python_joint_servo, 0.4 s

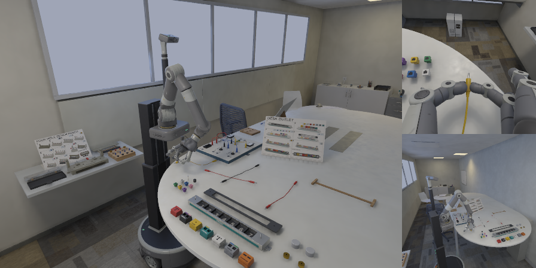R joints 35 29 24 131 -86 74 -137, 349 -259 87, -34 -61 -71, -91 41 8, 4, tips 0 -16 158, 30 94 177, 0 11 161, -30 100 174. Torso joints 973. Base. Camera 1250 -1362 798, -51 79 -35, 84 54 -2
arm.servo_j([0.612, 0.510, 0.421, 2.292, -1.493, 1.292, -2.395])
arm.gripper.move(0.004)
arm.move_thumb(0.000, -0.016, 0.158)
arm.move_index(0.030, 0.094, 0.177)
arm.move_middle(0.000, 0.011, 0.161)
arm.move_ring(-0.030, 0.100, 0.174)
torso.move(0.973)
base.move(0.000, 0.000, 0.000)

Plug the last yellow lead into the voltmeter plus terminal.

arm.servo_j([0.694, 0.223, 0.575, 2.291, -1.199, 1.236, -2.596])
arm.gripper.move(0.000)
arm.move_thumb(0.000, -0.002, 0.150)
arm.move_middle(0.000, -0.011, 0.146)
arm.move_ring(-0.030, 0.095, 0.176)
